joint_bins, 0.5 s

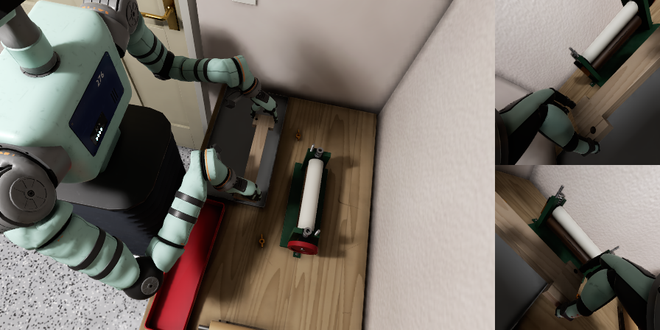R joints 37 21 -59 111 45 -119 113, 402 -22 906, 1 0 -100, 100 -5 1, 42, tips 13 3 105, 14 77 106, 6 37 53. L joints 3 21 -6 122 44 -99 45, 412 253 908, 1 0 -100, -100 4 -1, 42, tips 13 -2 105, 13 -77 107, 6 -37 53. Torso joints 335. Base. Camera 454 -355 1795, -7 44 -90, 98 19 2

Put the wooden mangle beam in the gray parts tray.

102 107 84 115 83 135 156 82 129 128 128 128 128 128 128 128 128 64 144 128 132 103 206 92 85 128 128 128 128 128 128 128 128 128 128 128 128 128
